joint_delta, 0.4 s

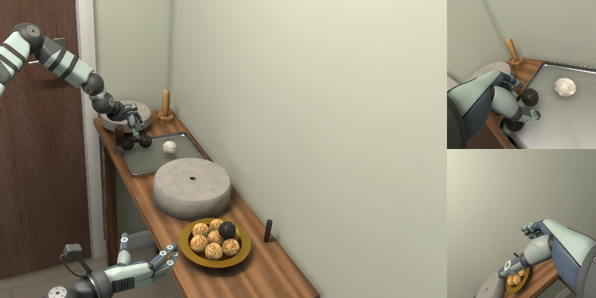R joints 141 59 -4 120 -53 6 3, 514 -216 291, 32 95 5, 95 -31 -3, 81, tips 13 -10 103, 18 89 104, 3 90 105, -11 90 102. L joints 150 67 -7 100 29 29 16, 473 574 81, 49 -9 -87, -18 -98 0, 41, tips 13 -3 104, 13 -76 105, 5 -36 62, -8 -34 55. Torso joints 676. Base. Camera 520 -959 974, 14 84 -52, 99 -10 9

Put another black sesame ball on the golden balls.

L498521465453451476460501t500501500i500500500m500500500r500500499 B500500500
